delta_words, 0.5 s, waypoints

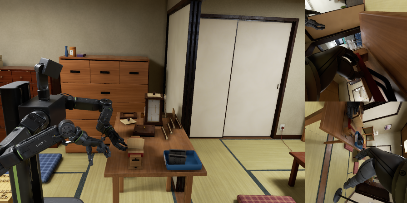R -215 532 908, 45 82 -35, 61 0 79, 80, tips 13 -8 104, 20 84 105, 5 86 105, -9 34 57, -18 33 51. L -140 635 1236, 87 50 5, -6 0 100, 32, tips 12 -17 105, 20 -61 105, 5 -62 106, -8 -34 55, -18 -33 50. Base. Camera 1492, 1 27 96, 100 -4 0

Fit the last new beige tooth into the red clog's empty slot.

R right 1 close 45t500524501i500477500m500476500r500500498l500500500 L left 14 up 35 near 17 tipnear 1 ccw 1 tipleft 15 open 1t500501500i500500500m500501500l500500500 B500500500
